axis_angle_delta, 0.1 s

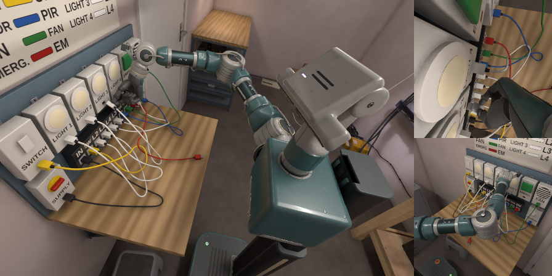R 651 -251 247, 47 77 -43, -9 -45 -89, 1, tips 13 35 123, 16 56 124, 7 45 63, -10 43 56, -22 42 51. Base. Camera 253 312 738, 3 -71 -71, -97 -19 15

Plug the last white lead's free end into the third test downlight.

position: 0.1 0.1 0.1; rotation: -0.91 0.40 0.14 3.6; gripper: 0.0; thumb: 0.4 1.8 -0.7; index: 0.3 -1.7 -0.8; middle: 0.0 0.0 0.0; ring: 0.0 0.0 0.0; little: 0.1 -0.1 0.0
base: 0.0 0.0 0.0
